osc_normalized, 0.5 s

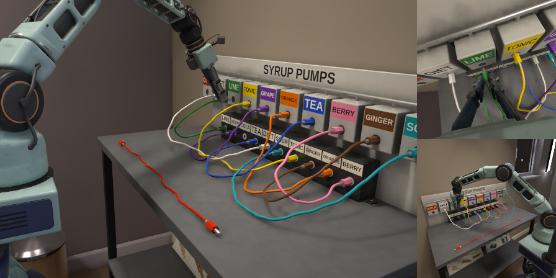R 679 332 1036, 50 -2 -87, -4 -100 0, 15. Base. Camera 49 -727 1221, 47 84 -27, 88 -48 2

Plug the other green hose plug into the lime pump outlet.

[0.082, 0.002, 0.001, -0.001, 0.001, -0.012, 1.00, 0.000, 0.000, 0.000]
